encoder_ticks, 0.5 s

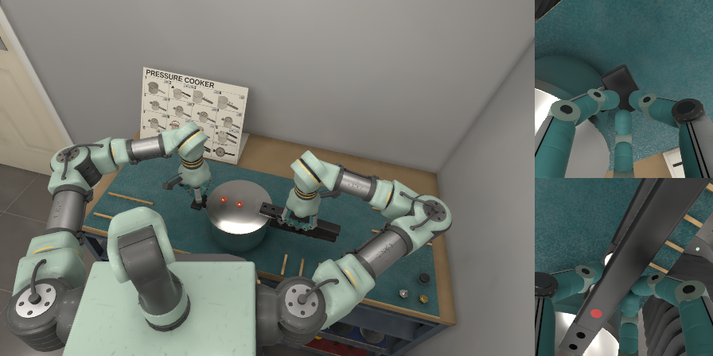R joints 90 62 -81 134 -129 121 49, 367 -282 170, 5 -4 -100, -95 32 -6, 23, tips 0 -30 147, 8 12 142, -7 12 141. L joints 86 17 -81 98 -135 121 112, 477 27 143, 0 0 -100, 29 96 0, 12, tips 0 15 146, 12 -7 147, -12 -7 147. Torso joints 304. Base. Camera -151 -113 976, 64 -7 -76, -3 -100 7
3073,2751,1126,3571,581,3427,2607,23,0,-30,147,8,12,142,-7,12,141,3022,2241,1124,3165,514,3425,3325,12,0,15,146,12,-7,147,-12,-7,147,304,0,0,2048

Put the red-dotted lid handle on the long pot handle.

3066,2753,1124,3573,576,3423,2610,8,0,-6,137,-2,-1,133,2,-1,133,3022,2241,1124,3166,514,3425,3325,12,0,15,147,12,-7,147,-12,-7,147,304,0,0,2048
